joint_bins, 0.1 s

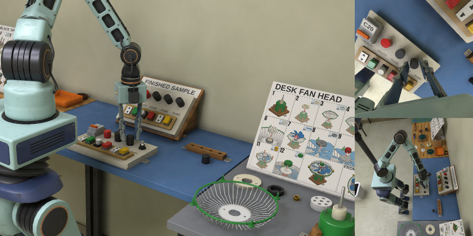R joints -30 43 -42 126 57 33 71, 413 -41 60, 0 0 -100, 80 -59 0, 34. Torso joints 401. Base. Camera -805 -987 704, 79 50 -35, 54 -84 5

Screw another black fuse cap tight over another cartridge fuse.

136 124 137 128 119 123 91 63 128 128 128 128
